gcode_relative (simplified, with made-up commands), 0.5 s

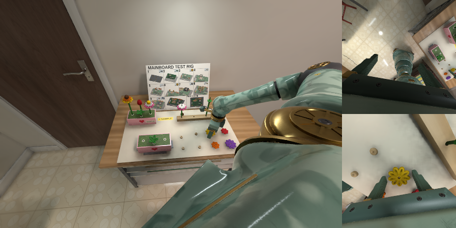R 271 -496 29, 1 0 -100, 41 -91 0, 69. L 454 190 445, 0 0 -100, 0 -100 0, 110. Base. Camera 115 -53 608, 52 -45 -73, -65 -76 0

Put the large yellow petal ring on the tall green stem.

T1 G91 G1 X0.0 Y0.1 Z8.5 A0.0 B0.0 C0.0 S48.9
